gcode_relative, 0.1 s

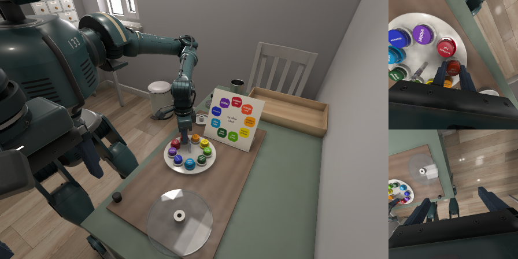R 438 -221 338, 0 0 -100, 0 -100 0, 110. L 337 234 46, 0 0 -100, -64 77 0, 29. Base. Camera 653 -244 566, -38 67 -64, 87 49 0

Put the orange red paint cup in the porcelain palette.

T2 G91 G1 X0.0 Y0.0 Z0.0 A0.0 B0.0 C0.0 S38.5
